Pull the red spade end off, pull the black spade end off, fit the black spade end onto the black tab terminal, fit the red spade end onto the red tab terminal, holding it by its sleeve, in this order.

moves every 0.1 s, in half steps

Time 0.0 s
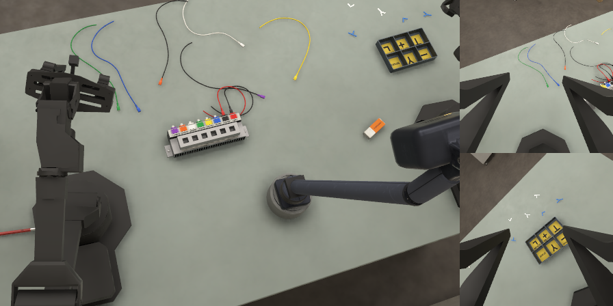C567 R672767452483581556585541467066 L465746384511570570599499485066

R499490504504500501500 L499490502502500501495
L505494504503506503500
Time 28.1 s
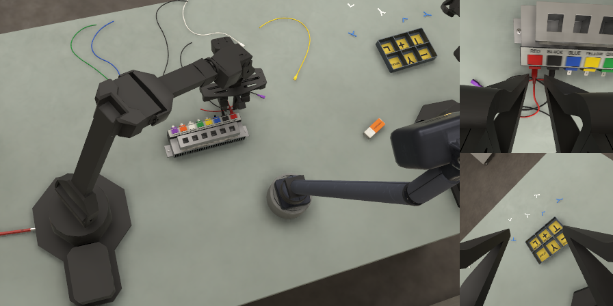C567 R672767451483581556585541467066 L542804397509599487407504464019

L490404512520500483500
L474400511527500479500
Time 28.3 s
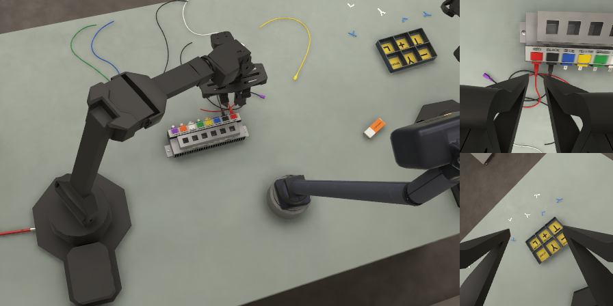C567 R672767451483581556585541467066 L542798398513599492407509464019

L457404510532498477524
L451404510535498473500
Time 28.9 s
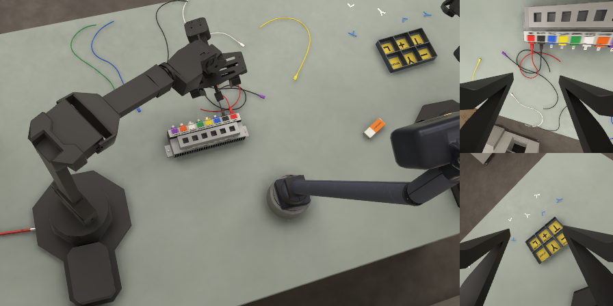C567 R672767451483581556585541467066 L532781398530594515411533468062

L482454503517500486500
hold
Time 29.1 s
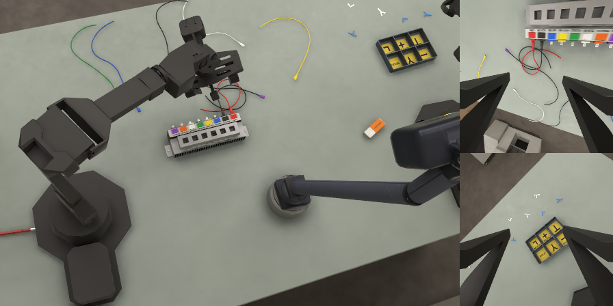C567 R672767451483581556585541467066 L531779398532593517412536469066

L495476503508500494500
hold
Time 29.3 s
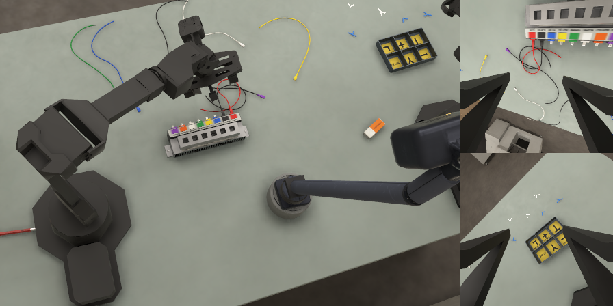C567 R672767451483581556585541467066 L530778398532593518412537470066

hold
L499480504
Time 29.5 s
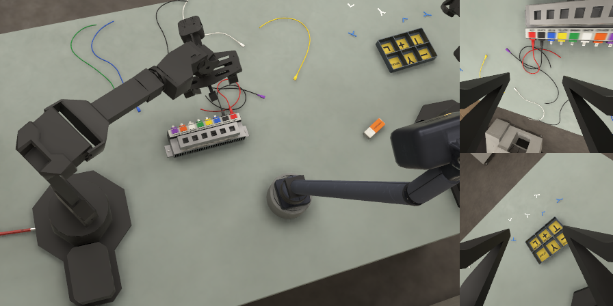C567 R672767451483581556585541467066 L530778398532593519412537470066

hold
hold
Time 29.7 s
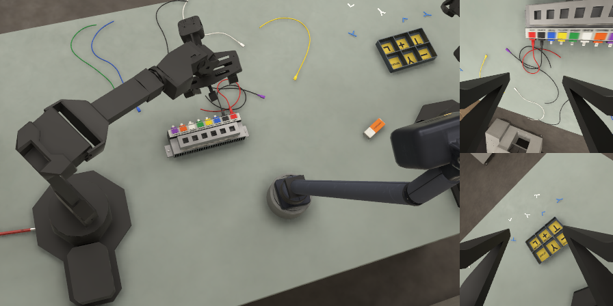C567 R672767451483581556585541467066 L530778398532593519412537470066

hold
hold
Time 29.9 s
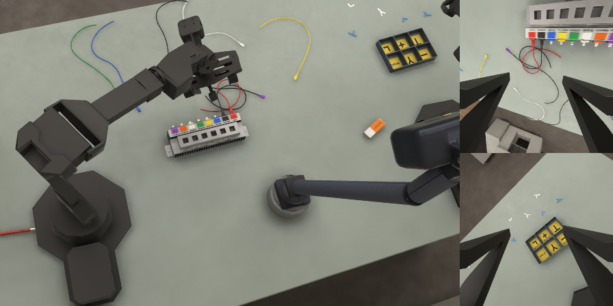C567 R672767451483581556585541467066 L530778398532593519412537470066

done
